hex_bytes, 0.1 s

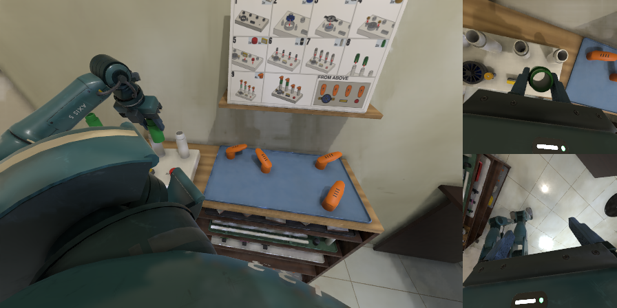R 427 273 -194, 0 100 0, 65 0 -76, 110. L -265 296 481, 4 92 39, 100 -1 -9, 41. Base. Head 49 41. Camera 530, 0 66 75, 100 0 0

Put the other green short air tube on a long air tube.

8008008008008008000008646E67E2800800800B81800800800800800
